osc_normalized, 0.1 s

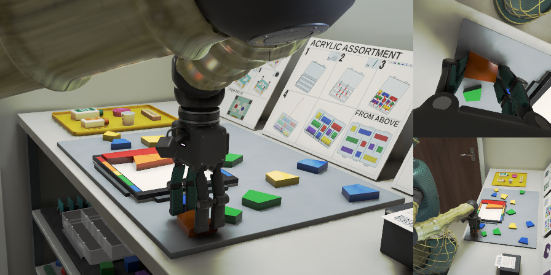R 510 -326 889, 0 0 -100, 16 99 0, 64. Base. Camera -28 -915 1236, 66 70 -27, 73 -68 3

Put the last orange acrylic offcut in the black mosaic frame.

[0.000, -0.001, 0.030, 0.000, 0.000, 0.000, 0.03, 0.000, 0.000, 0.000]
